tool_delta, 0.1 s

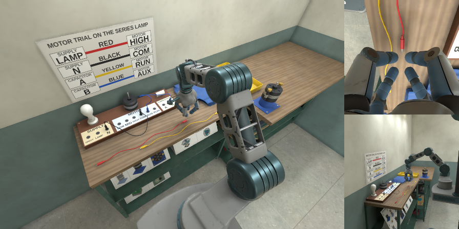R 82 664 622, 10 99 6, 21 -8 97, 25, tips 0 -22 157, 22 0 157, 0 22 158, -22 0 158. Base. Camera 755, 0 74 67, 100 0 0

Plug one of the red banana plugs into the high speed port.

R503499508500499501501t500500500i500500500m500500500r500500500 B500500500
